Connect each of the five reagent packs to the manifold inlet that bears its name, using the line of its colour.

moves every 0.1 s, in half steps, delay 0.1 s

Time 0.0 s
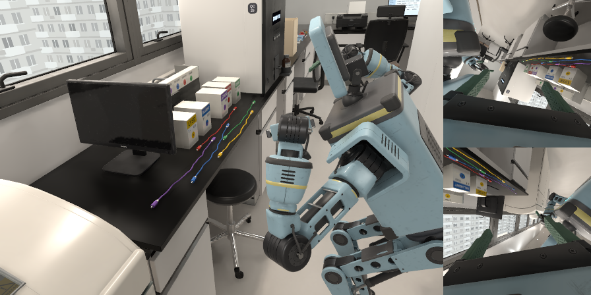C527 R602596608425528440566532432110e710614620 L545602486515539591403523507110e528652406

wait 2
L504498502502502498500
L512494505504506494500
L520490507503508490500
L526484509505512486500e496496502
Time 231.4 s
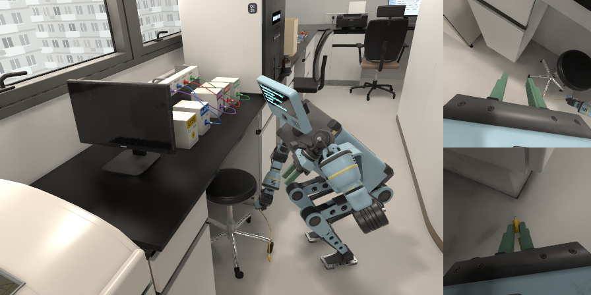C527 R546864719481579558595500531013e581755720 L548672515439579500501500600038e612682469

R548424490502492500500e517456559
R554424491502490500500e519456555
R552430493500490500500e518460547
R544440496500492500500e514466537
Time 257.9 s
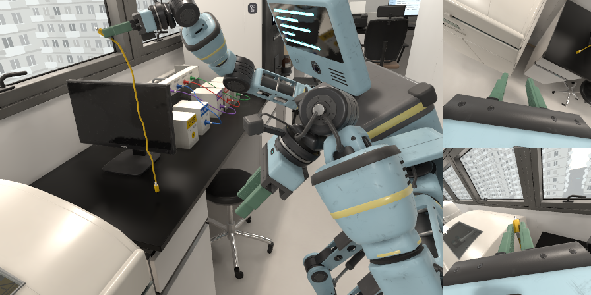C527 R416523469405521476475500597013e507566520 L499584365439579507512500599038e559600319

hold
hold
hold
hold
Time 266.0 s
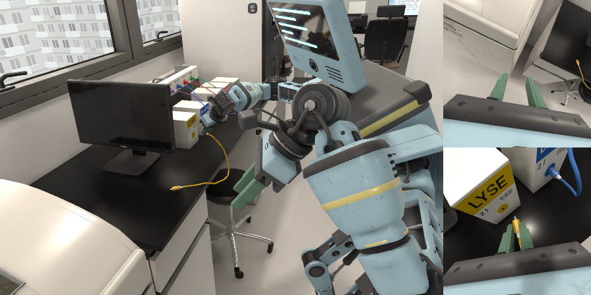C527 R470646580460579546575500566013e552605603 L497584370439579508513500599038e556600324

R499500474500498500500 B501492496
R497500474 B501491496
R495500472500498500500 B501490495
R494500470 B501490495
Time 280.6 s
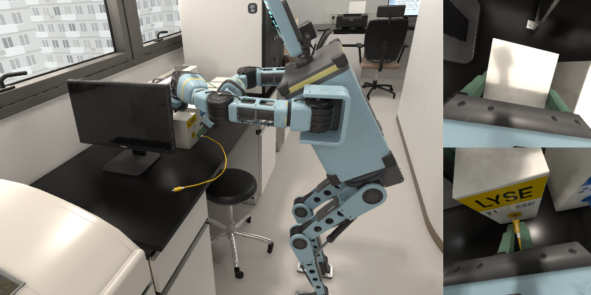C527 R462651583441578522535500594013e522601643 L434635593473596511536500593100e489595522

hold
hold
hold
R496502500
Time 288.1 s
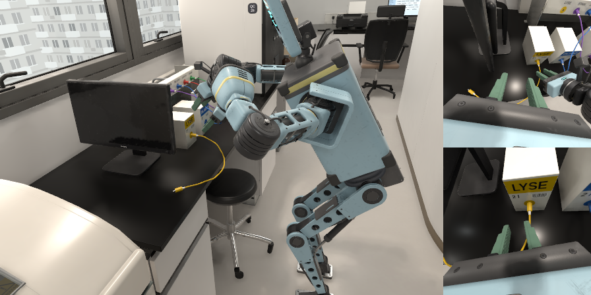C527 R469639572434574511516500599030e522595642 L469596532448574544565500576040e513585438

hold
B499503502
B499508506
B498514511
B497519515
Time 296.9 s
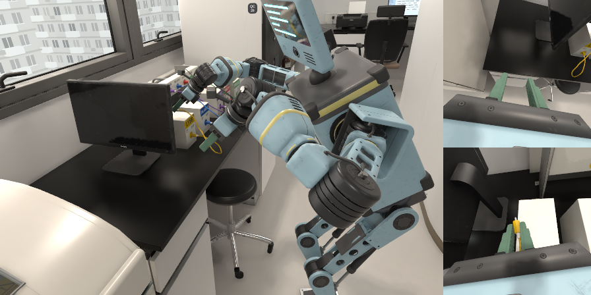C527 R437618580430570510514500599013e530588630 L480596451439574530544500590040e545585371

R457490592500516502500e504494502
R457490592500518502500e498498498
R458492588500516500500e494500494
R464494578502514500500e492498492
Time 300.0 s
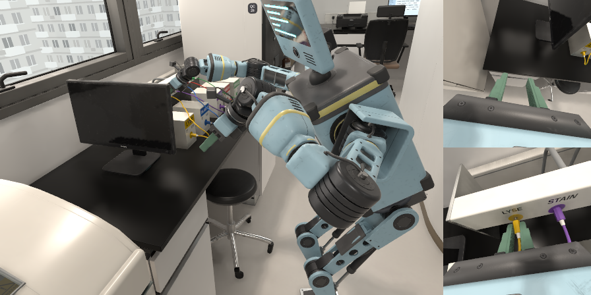C527 R420620637433569526536500593013e533591633 L480596451439574530544500590040e545586371

hold
hold
R490496503
R486496503
R482494505502500506500
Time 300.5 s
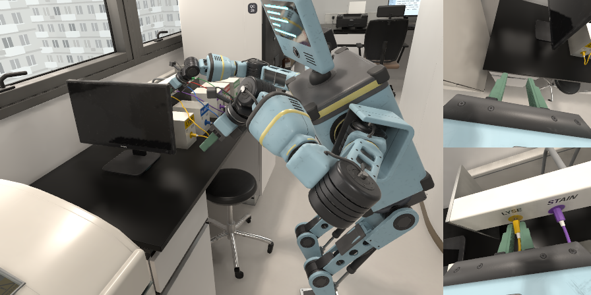C527 R420620637433570526536500593013e532591633 L480596451439573530544500590040e545586371

R478494507502500508500
R476492507
R474490507502500508500
R474490507503500510500
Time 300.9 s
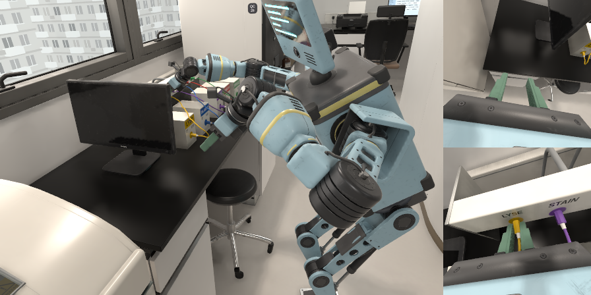C527 R419620638433570526536500593013e531591631 L480596451439573530544500590040e545586371

R470490510
R467490512
R463492514
R461492514
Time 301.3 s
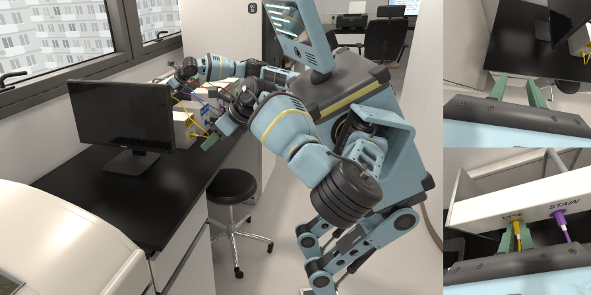C527 R418619638433570526536500593014e530591630 L481596451439573530544500590040e545586371

R463494512
R494506502500500500500
hold
hold
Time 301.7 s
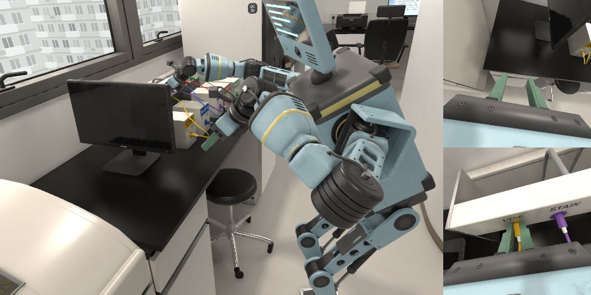C527 R417619638433570526536500593013e529591630 L480596451439573530544500590040e545586371

hold
hold
hold
R494506500
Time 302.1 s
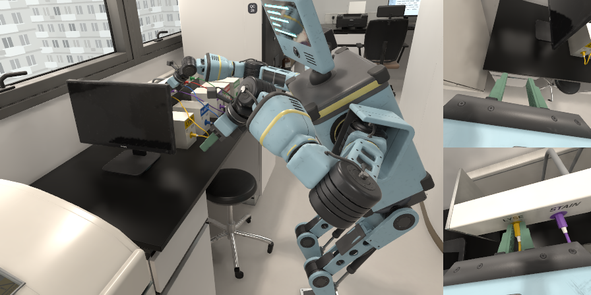C527 R417619638433570526536500593013e530591630 L480596451439573530544500590040e545586371

R498506500500500500517
hold
hold
hold
hold
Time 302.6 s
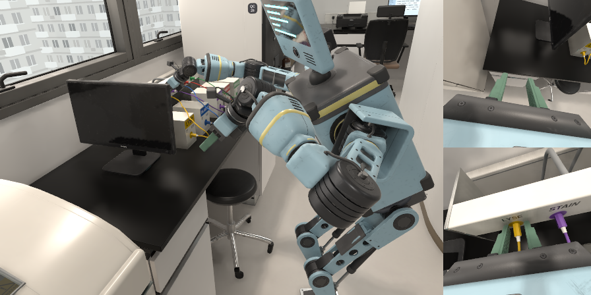C527 R417619638433570526536500593030e530591631 L480596451439574530544500590040e545586371

hold
hold
R506494498
R514484493
R528466491
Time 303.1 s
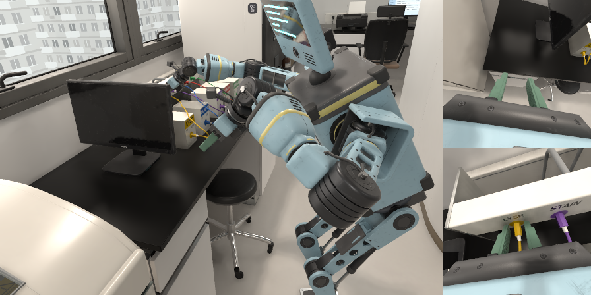C527 R417620638433570526536500593030e530591631 L480596451439574530544500590040e545586371

R541454486500500500503
R555448479
R567448475500500500503
R575448472e550480532
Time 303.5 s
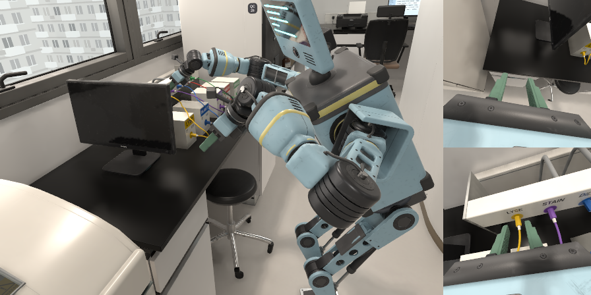C527 R426610635433570526536500593033e536588636 L480596451439574530544500590040e545586371

R577448472500500498503
R573452474
R563458477
R545470484
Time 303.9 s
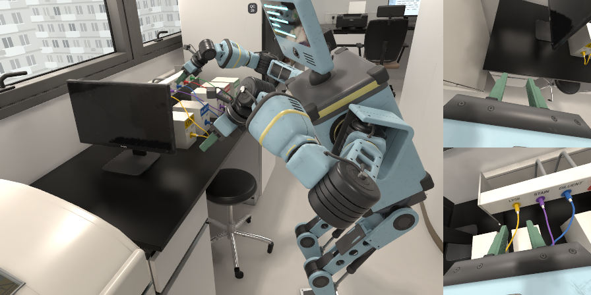C527 R442599629433570526536499593039e546585642 L480596451439574530544500590040e545586371

R528484491
R512492493
hold
hold
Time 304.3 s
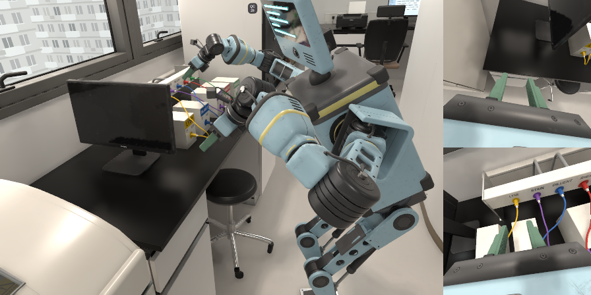C527 R449594626433570526536499593039e549584643 L480596451439574530544500590040e545586371

hold
hold
hold
hold
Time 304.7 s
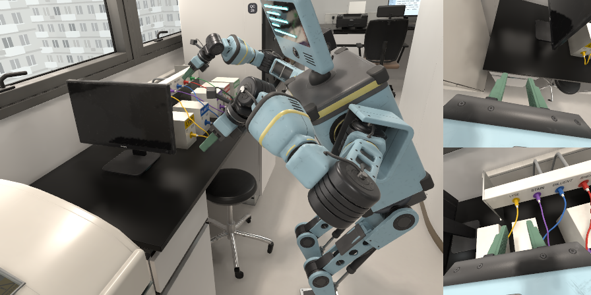C527 R449594626434570526536499593039e549584643 L480596451439574530544500590040e545586371

hold
hold
hold
hold
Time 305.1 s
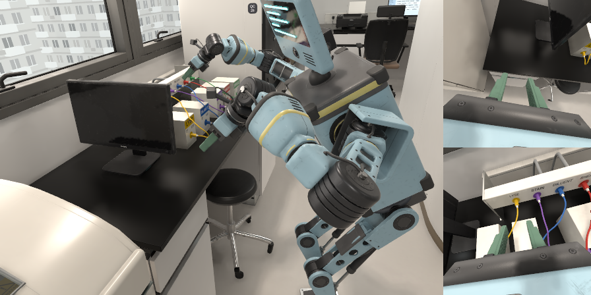C527 R449594626434570526536499593039e549584643 L480596451439574530544500590040e545586371

done
